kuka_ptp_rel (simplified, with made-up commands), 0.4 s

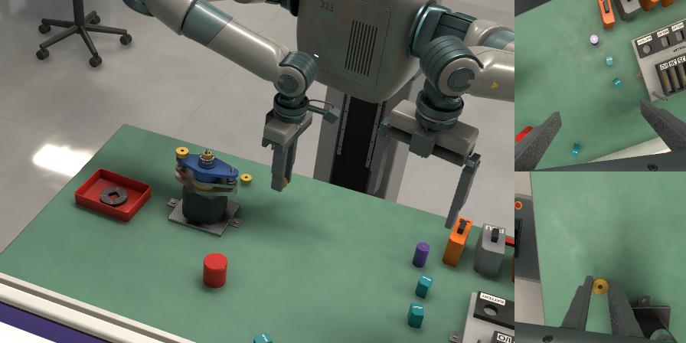R joints 106 8 -103 113 -80 74 7, 459 56 70, 0 0 -100, 100 7 0, 25. L joints 119 54 -98 96 108 -103 43, 582 372 265, 0 0 -100, 0 100 0, 128. Torso joints 613. Camera 1545 633 1051, -68 -40 -62, -56 83 8

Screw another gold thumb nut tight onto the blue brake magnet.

R: PTP_REL {A1 1.42, A2 2.26, A3 7.07, A4 -2.60, A5 4.13, A6 7.27, A7 -44.16}
R: GRIP(16.7)
L: PTP_REL {A1 0.02, A2 -0.04, A3 0.01, A4 -0.07, A5 0.02, A6 -0.04, A7 -0.02}
